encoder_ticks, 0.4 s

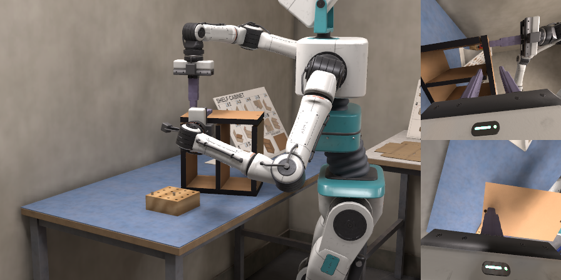R joints 105 10 -93 75 104 -93 -25, 494 -11 268, 1 0 -100, -100 0 -1, 0. L joints 13 35 -9 101 124 -76 -163, 418 101 252, 2 -100 0, 0 0 100, 50. Torso joints 379. Base. Camera -29 2007 605, 22 -95 -21, -97 -22 0
3240,2160,994,2897,3228,985,1766,0,2200,2446,1949,3194,3455,1185,197,50,379,0,0,2048

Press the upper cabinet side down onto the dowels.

3213,2160,982,2903,3212,1006,1767,1,2205,2445,1946,3186,3455,1184,198,50,378,0,0,2048
